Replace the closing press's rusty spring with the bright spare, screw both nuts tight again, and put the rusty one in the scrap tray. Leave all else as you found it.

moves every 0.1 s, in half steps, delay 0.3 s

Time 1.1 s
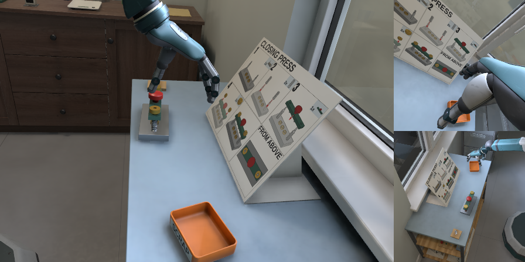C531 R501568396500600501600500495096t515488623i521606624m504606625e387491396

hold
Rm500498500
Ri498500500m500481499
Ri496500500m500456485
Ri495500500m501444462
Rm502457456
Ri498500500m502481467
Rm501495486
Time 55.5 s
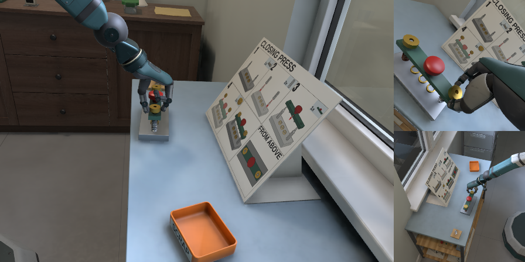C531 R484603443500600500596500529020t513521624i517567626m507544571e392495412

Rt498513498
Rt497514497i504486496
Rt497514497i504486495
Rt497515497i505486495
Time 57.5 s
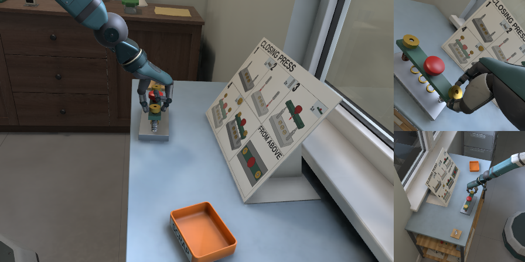C531 R484603443500600500596500529019t515521624i516566626m507544571e392495412

Rt497513497
Rt497514497i504486496
Rt497515497i504486495
Rt496516498i504485496
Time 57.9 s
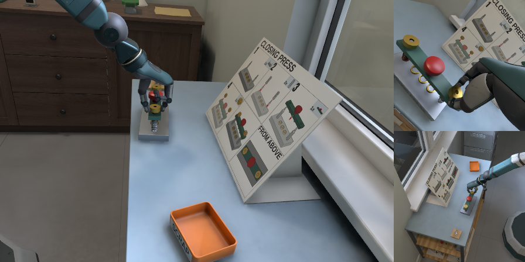C531 R484603443500600500596500529015t513524624i516563626m507544571e392495412

Rt497517498i503485496
Rt498517498i501484496
Rt501517498i500484496
Rt496504500i503496499
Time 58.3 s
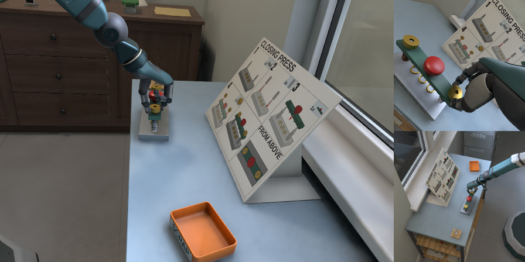C531 R484603443500600500596500529013t507525624i523561626m507544571e392495412

Rt496501500i504500499
Rt495498500i503502500
Rt498497500i501503500
Rt505493500i495506500
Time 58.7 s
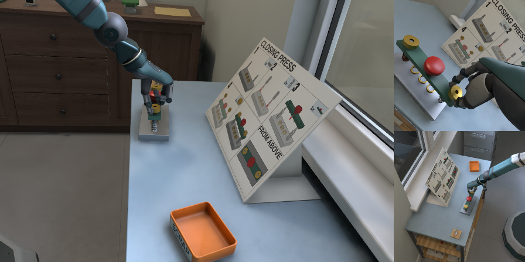C531 R484603443500600500596500529006t500529624i530557626m507544571e392495412

Rt513492500i489508500
Rt516492500i485507500
Rt513497500i489502500
Rt507505499i494495499
